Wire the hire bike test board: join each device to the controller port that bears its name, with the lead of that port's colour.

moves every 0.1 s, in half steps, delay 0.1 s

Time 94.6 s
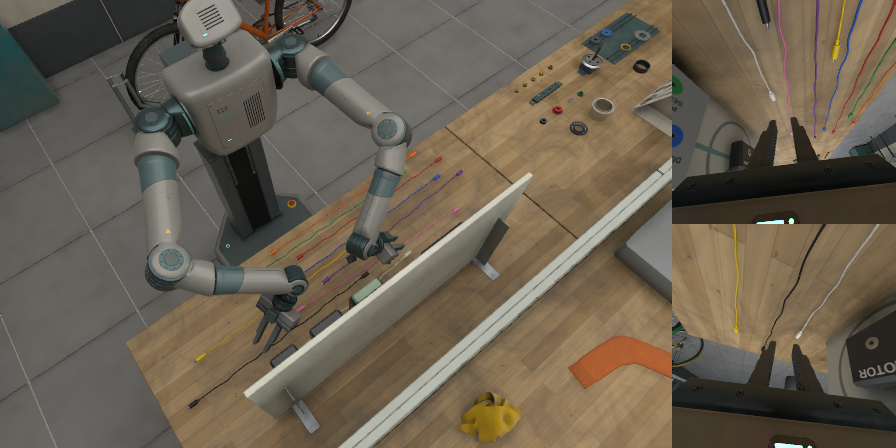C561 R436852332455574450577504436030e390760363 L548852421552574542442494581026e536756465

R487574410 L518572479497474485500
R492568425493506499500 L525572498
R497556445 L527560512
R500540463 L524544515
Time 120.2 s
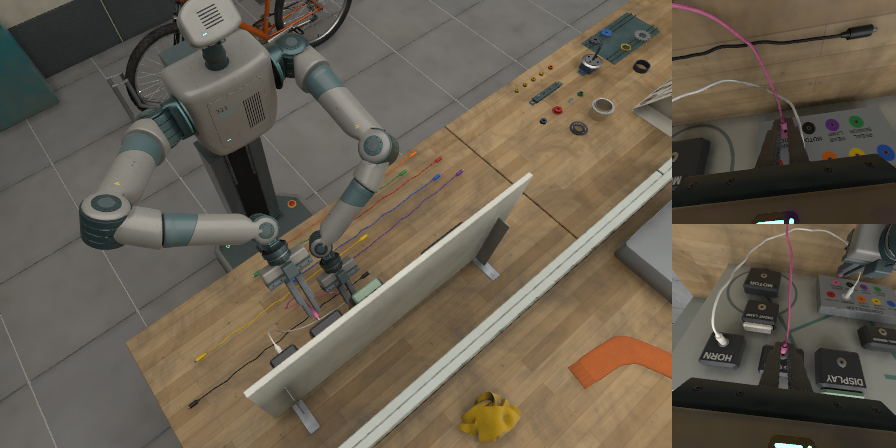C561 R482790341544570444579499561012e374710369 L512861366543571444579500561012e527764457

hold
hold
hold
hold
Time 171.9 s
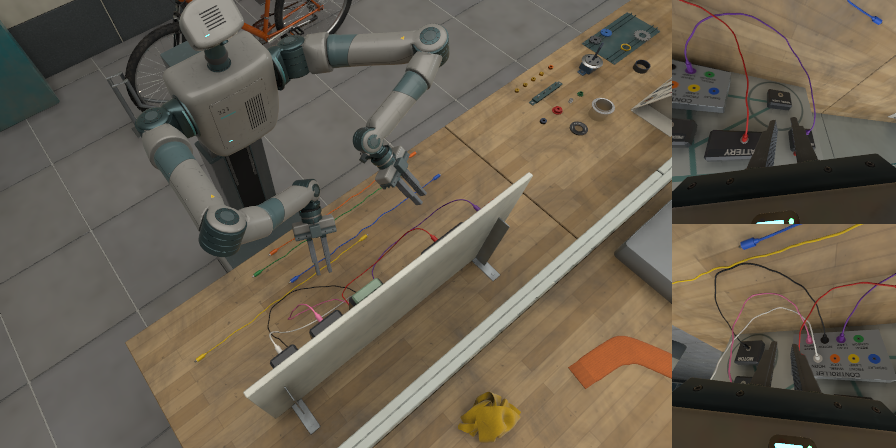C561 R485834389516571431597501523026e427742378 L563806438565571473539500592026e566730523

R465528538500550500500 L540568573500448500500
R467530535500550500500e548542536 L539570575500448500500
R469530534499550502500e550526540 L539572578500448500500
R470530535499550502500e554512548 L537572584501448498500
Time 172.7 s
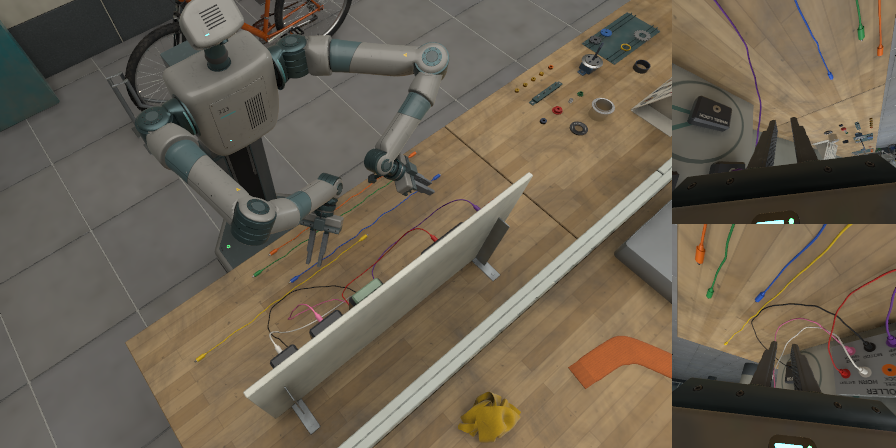C561 R475844400477571433595501468026e443751390 L576830464570571512482500598026e568745522

R470534535498550499500e524528528 L516584626500450500500
R469536537498550499500e516536519 L513586629500452500500
R469540534498550499500 L513588627501452498500
R466550531500550500500 L516596621501458498500
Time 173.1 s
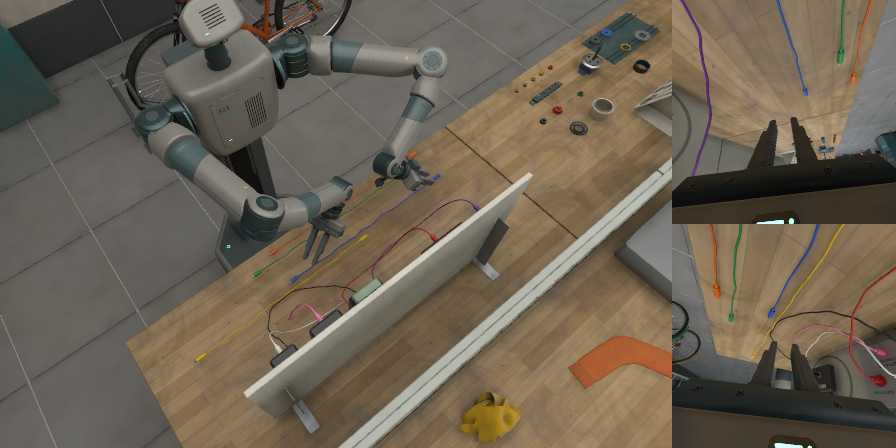C561 R471850405459570442582500443026e447755395 L579844484563571531456500590026e569754529

R462556526501548498500 L522596607500464500500
R458568512501538498500 L528594587500474500500
R457574498501526498500 L529588564
R464566490 L526570543
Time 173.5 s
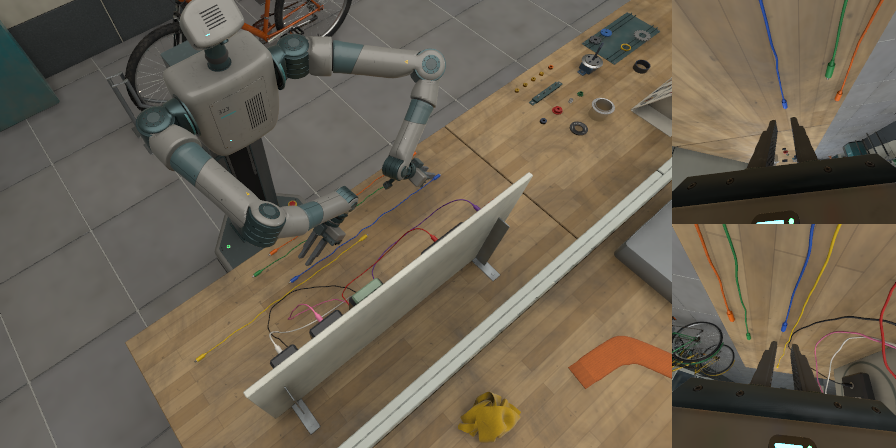C561 R466858409447571453567500426026e447764395 L583857499557571542441500581026e569763537

R472550487 L521550525
R482530490 L512530513
R488516495 L506516508e500502494
R494506498 Le499500492
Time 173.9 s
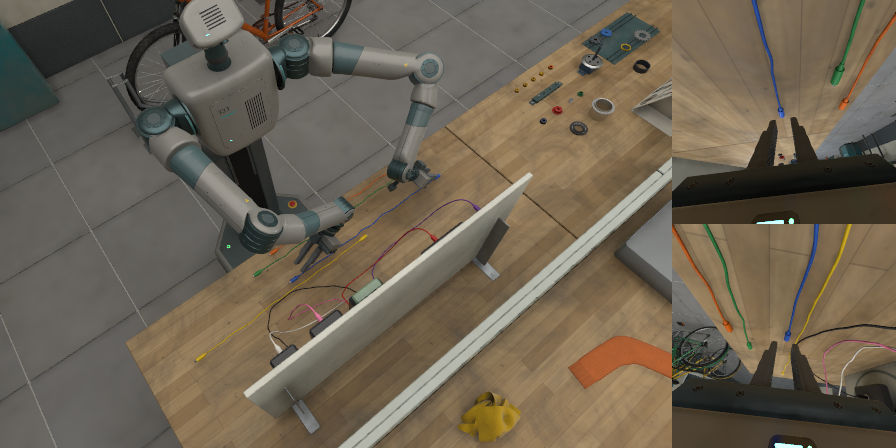C561 R462867407444571456562501422026e444771393 L587868505556571544439500579026e568767540

hold
hold
hold
R489512491500500500496 L507510504
R484526481 L516524509
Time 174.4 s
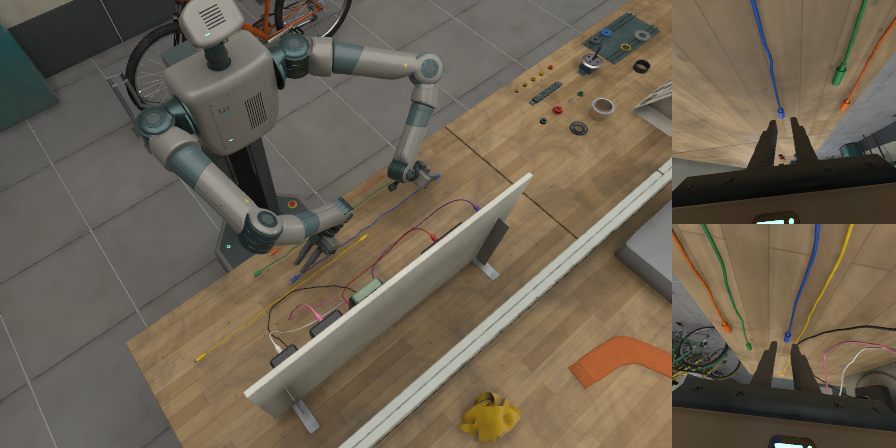C561 R461868407445571456562501422026e444771393 L587868505556571543439500579026e569767539

R476540472497502500500 L525536514
R475544471 L527540515
R477540475 L524536515
R478532479 L520530514
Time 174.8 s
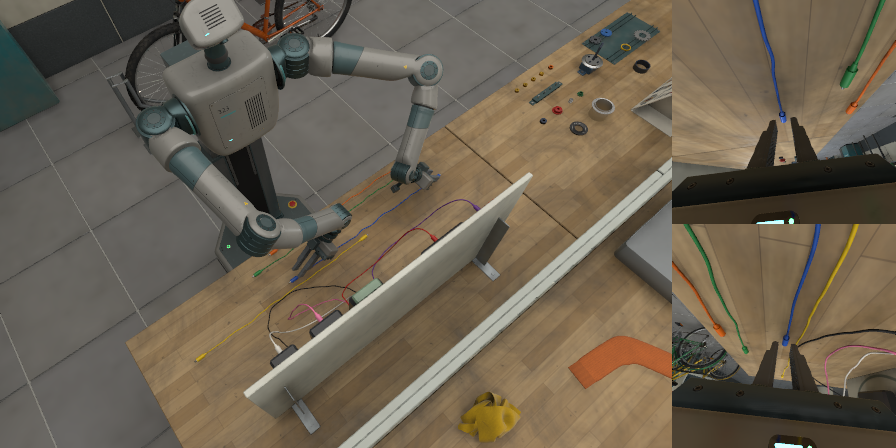C561 R459873403444570456562500422022e442774392 L591873507556571544439500579026e568769539

R485520487 L512518510
R488514492 L506510508
L502506504
R494504498
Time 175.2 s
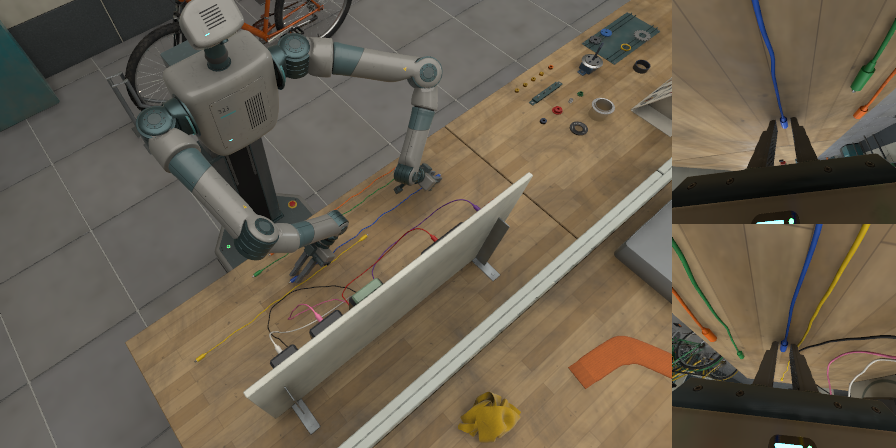C561 R456878401444570456562500421022e440777391 L594878508556571543439500579026e568771540

hold
hold
hold
R497500500500500500478 L499498502500500500474
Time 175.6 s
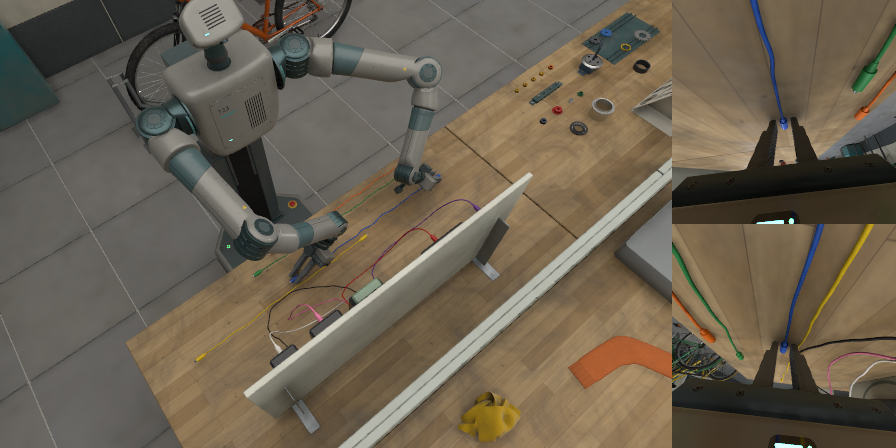C561 R456878400444570456562500421022e440777391 L594878509556571543439500579026e568771540

hold
hold
hold
R499486502 L497486500
R502464501500498500500 L494464495
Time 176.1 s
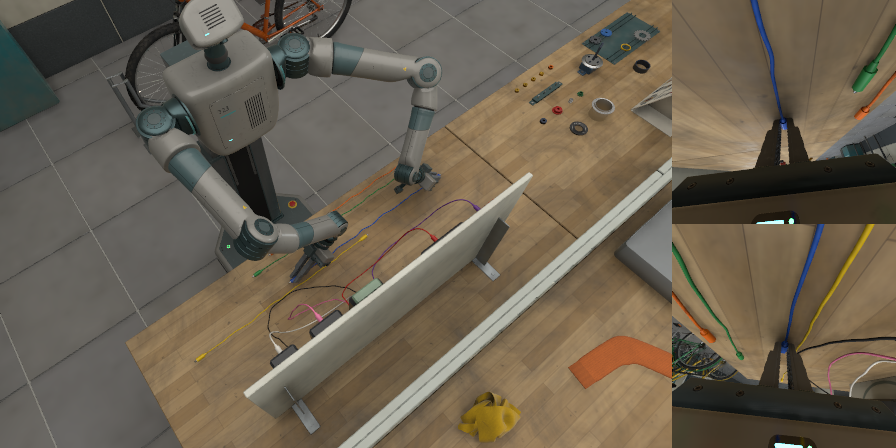C561 R456878400444570456562500421012e440777391 L594878509556571543439500579012e568771540

R510434503500490500500 L489438482500504500500
R521412502501476498500 L480420465500510500500
R533402502501464498500 L479418453501514498500
R538404498500456500500 L480430452501514498500
